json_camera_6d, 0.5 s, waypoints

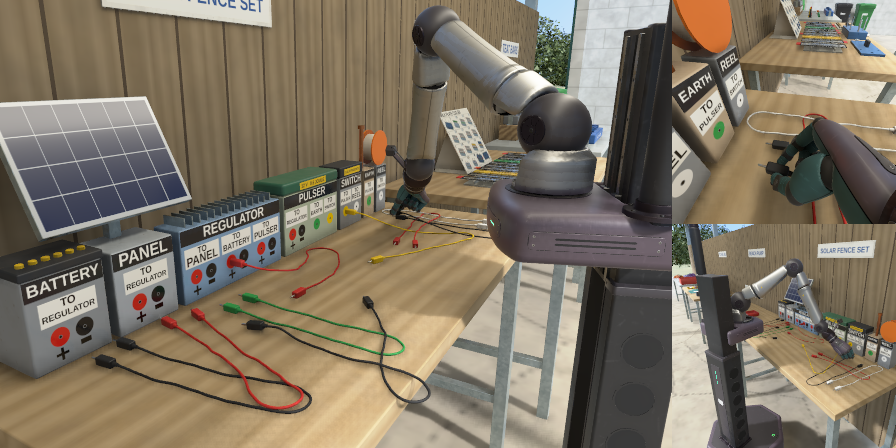R 180 -40 1533, -45 69 56, 62 -21 76, 3, tips 15 33 124, 16 58 125, 7 44 68, -10 40 60, -21 40 54. Base. Camera 425, 0 -96 -27
{"arm": {"position": [0.180, -0.040, 1.533], "rotation": [-0.645, -0.689, 0.332, 0.618, -0.214, 0.756], "gripper": 0.003, "thumb": [0.015, 0.033, 0.124], "index": [0.016, 0.058, 0.125], "middle": [0.007, 0.044, 0.068], "ring": [-0.010, 0.040, 0.060], "little": [-0.021, 0.040, 0.054]}, "base": [0.000, 0.000, 0.000]}

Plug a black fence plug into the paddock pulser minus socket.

{"arm": {"position": [0.186, -0.053, 1.525], "rotation": [-0.651, -0.685, 0.326, 0.609, -0.215, 0.764], "gripper": 0.000, "thumb": [0.016, 0.041, 0.121], "index": [0.017, 0.049, 0.122], "middle": [0.007, 0.044, 0.063], "ring": [-0.010, 0.042, 0.056], "little": [-0.021, 0.040, 0.052]}, "base": [0.001, 0.000, 0.000]}
